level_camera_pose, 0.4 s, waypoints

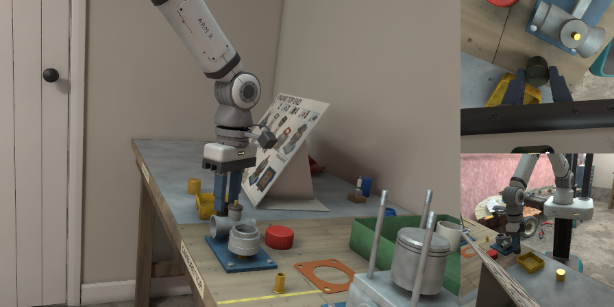R 16 249 733, 0 100 0, -64 0 -77, 32. Camera 307, 2 20 98, 100 -10 0
R504562433500600500436500423032

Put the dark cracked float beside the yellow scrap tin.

R504567433500600500431500427050
